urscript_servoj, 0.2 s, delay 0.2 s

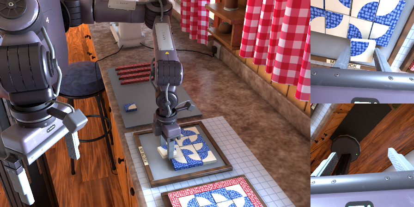R joints -22 140 24 102 -71 42 130, 468 -337 360, 0 0 -100, 0 -100 0, 110. L joints 87 30 -108 92 -71 -4 21, 480 129 65, 0 1 -100, 76 -65 -1, 49. Torso joints 908. Base. Camera 826 -625 762, -39 76 -53, 90 44 -2
servoj([-0.3784, 2.4412, 0.4251, 1.7804, -1.2429, 0.7413, 2.2694]) # right
rq_move(0) # right
servoj([1.5099, 0.5264, -1.8811, 1.5976, -1.2363, -0.0652, 0.3615]) # left
rq_move(142) # left
set_torso([0.908])
set_base([0.000, 0.000, 0.0000])

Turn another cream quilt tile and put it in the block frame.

servoj([-0.3772, 2.4401, 0.4262, 1.7834, -1.2430, 0.7407, 2.2718]) # right
servoj([1.4925, 0.3967, -1.9111, 1.4945, -1.1897, -0.0501, 0.2593]) # left
rq_move(156) # left
set_base([0.000, 0.000, -0.0002])
